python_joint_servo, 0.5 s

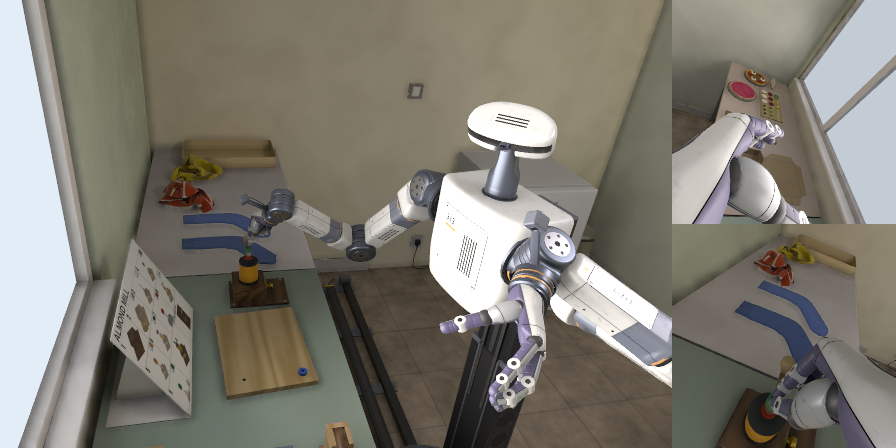R joints 15 34 9 109 -7 -110 90, 493 -528 203, 34 -6 -94, -18 -98 0, 0, tips 15 40 124, 17 51 126, 6 44 71, -10 41 63, -21 40 57. L joints 23 94 16 136 52 -98 147, 452 436 572, 92 -6 -39, -3 -100 7, 96, tips 15 12 123, 21 -106 124, 4 -106 125, -13 -107 122, -28 -104 102. Torso joints 831. Base. Camera 858 826 1040, -38 -79 -48, -92 40 8
right.servo_j([0.268, 0.593, 0.156, 1.898, -0.120, -1.923, 1.564])
right.gripper.move(0.000)
right.move_thumb(0.015, 0.040, 0.124)
right.move_index(0.017, 0.051, 0.126)
right.move_middle(0.006, 0.044, 0.071)
right.move_ring(-0.010, 0.041, 0.063)
right.move_little(-0.021, 0.040, 0.057)
left.servo_j([0.405, 1.637, 0.284, 2.381, 0.912, -1.703, 2.570])
left.gripper.move(0.096)
left.move_thumb(0.015, 0.012, 0.123)
left.move_index(0.021, -0.106, 0.124)
left.move_middle(0.004, -0.106, 0.125)
left.move_ring(-0.013, -0.107, 0.122)
left.move_little(-0.028, -0.104, 0.102)
torso.move(0.831)
base.move(0.000, 0.000, 0.000)

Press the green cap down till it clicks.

right.servo_j([0.231, 0.567, 0.155, 1.857, -0.136, -1.852, 1.589])
right.move_thumb(0.016, 0.046, 0.123)
right.move_index(0.017, 0.047, 0.123)
right.move_middle(0.006, 0.044, 0.068)
right.move_ring(-0.010, 0.042, 0.061)
right.move_little(-0.021, 0.040, 0.056)
left.servo_j([0.372, 1.697, 0.281, 2.376, 0.932, -1.661, 2.618])
